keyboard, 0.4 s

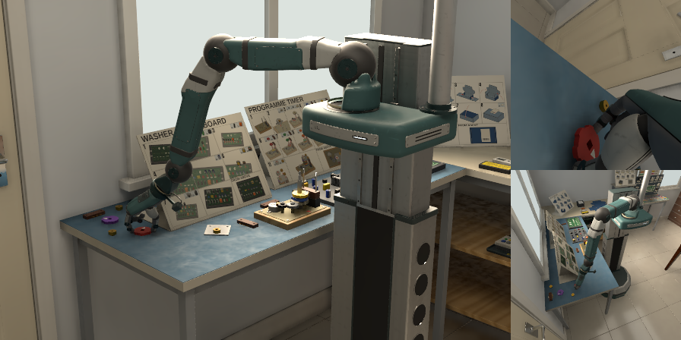R -336 830 2033, -4 93 37, -99 0 -11, 30, tips 15 14 124, 15 75 126, 6 43 74. Base. Camera 1625, 0 31 95, 100 1 0

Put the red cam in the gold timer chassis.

> a1 r1 w1 k6 e6 x16 thumb 0 1 0 index 0 -2 0 middle 0 0 -3
